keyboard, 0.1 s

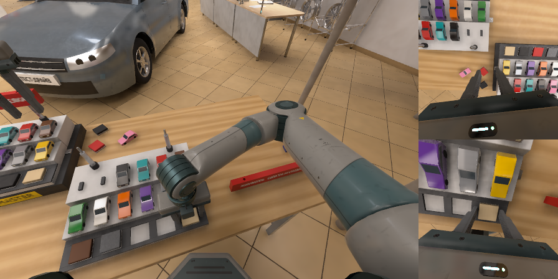R -63 561 169, 0 100 0, 96 0 30, 64. L -519 292 372, 0 100 0, -89 0 -46, 42. Base. Head 0 48. Camera 596, 0 75 67, 100 0 0

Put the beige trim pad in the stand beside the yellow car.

R> r8 z6 L> d3 f5 w3 q2 z28
